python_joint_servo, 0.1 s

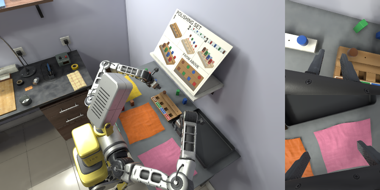R joints 132 48 -109 101 -61 98 -130, 408 -225 968, 0 0 -100, 0 -100 0, 110. L joints 100 56 -92 108 -111 73 -123, 540 239 874, 57 0 -82, 0 -100 1, 38. Torso joints 237. Base. Camera 11 -500 1881, 30 55 -78, 88 -48 -1
right.servo_j([2.305, 0.841, -1.908, 1.763, -1.063, 1.706, -2.266])
right.gripper.move(0.110)
left.servo_j([1.745, 0.972, -1.608, 1.892, -1.941, 1.275, -2.154])
left.gripper.move(0.038)
torso.move(0.237)
base.move(0.000, 0.000, 0.000)

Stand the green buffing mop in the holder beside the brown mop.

left.servo_j([1.753, 1.067, -1.610, 1.887, -1.908, 1.246, -2.255])
